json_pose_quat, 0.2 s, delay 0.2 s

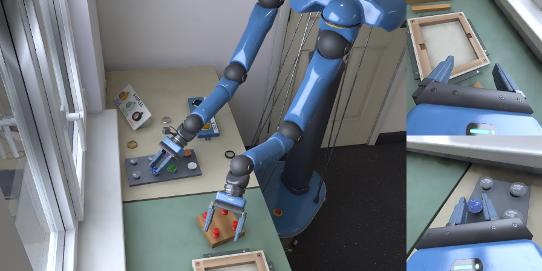R 743 137 52, 81 26 -53, 31 -95 0, 35. L 671 551 118, 56 56 -60, 71 -71 0, 90. Base. Camera 1112 1255 1238, -34 -67 -65, -91 42 4
{"right": {"position": [0.743, 0.137, 0.052], "rotation": [0.076, -0.864, -0.137, -0.479], "gripper": 0.035}, "left": {"position": [0.671, 0.551, 0.118], "rotation": [0.171, -0.827, -0.344, -0.411], "gripper": 0.090}, "base": [0.000, 0.000, 0.000]}

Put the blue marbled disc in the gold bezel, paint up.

{"right": {"position": [0.699, 0.108, 0.079], "rotation": [0.063, -0.868, -0.113, -0.479], "gripper": 0.031}}
